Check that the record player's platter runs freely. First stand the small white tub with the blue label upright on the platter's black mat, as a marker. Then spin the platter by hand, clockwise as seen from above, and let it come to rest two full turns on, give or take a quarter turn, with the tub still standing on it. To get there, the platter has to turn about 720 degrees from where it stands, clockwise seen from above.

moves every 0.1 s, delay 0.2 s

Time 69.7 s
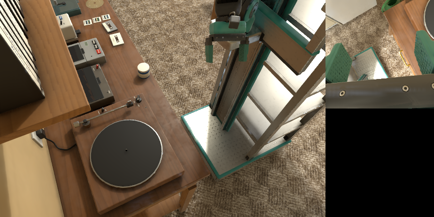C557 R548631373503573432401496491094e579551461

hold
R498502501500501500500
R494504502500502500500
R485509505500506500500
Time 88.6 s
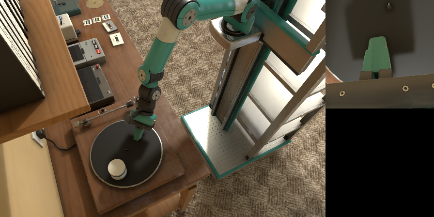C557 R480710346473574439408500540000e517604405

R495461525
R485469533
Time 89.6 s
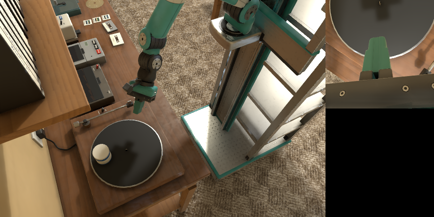C557 R475687364474574439408500540000e518585422

hold
hold
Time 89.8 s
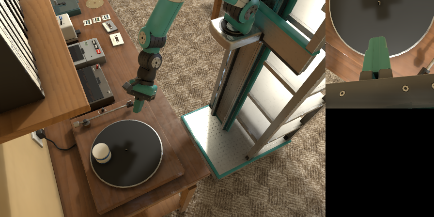C557 R475687364474574439408500540000e518585422

hold
hold
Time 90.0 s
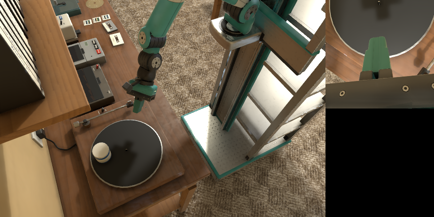C557 R475687364474574439408500540000e518585422

R500500500
R500499501500500500540
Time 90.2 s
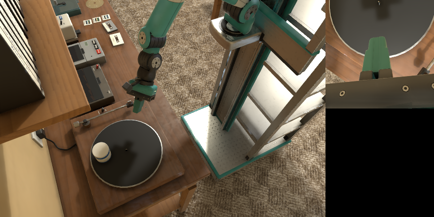C557 R475687364474574439408500540000e518585422

R501497503500500500540
R503494507500500500540
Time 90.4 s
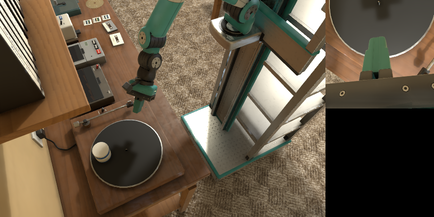C557 R475687364474574439408500540000e518585422

R506488513500500500540
R508482519500500500540
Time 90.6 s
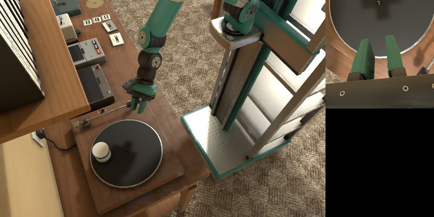C557 R475686365474574439408500540050e519583423

R510478523500499500524
R510478525
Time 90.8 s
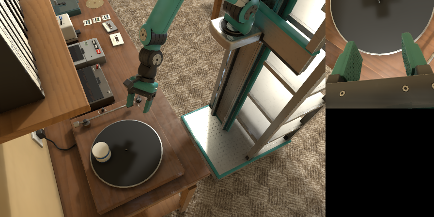C557 R476684368473574439408500540080e521580426

R509479522500500500500
R508483518
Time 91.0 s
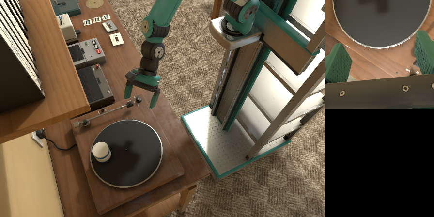C557 R479678374474574438408500539094e523575430

R506489511
R503494507
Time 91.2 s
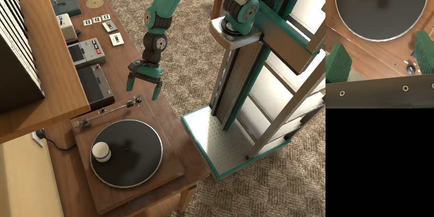C557 R481674378473574439408500540094e526572434

R501497503
hold
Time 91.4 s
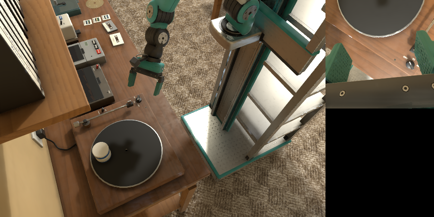C557 R482673379474574439408500540094e527570435

hold
hold
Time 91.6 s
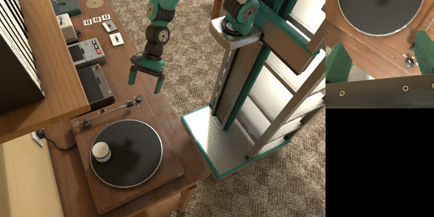C557 R482672380474574439408500540094e527570435

hold
hold
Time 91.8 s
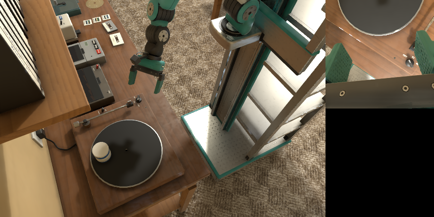C557 R482672380474574439408500540094e527570435

hold
hold
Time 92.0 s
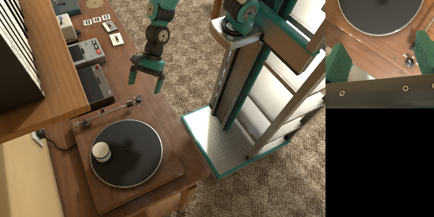C557 R482672380474574439408500540094e527570435

hold
hold
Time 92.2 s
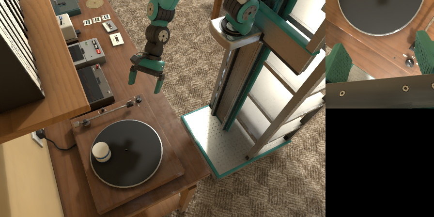C557 R482672380474574439408500540094e527570435

hold
hold
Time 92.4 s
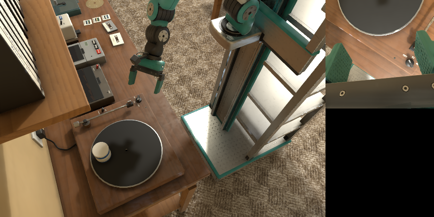C557 R482672380474574439408500540094e527570435

done
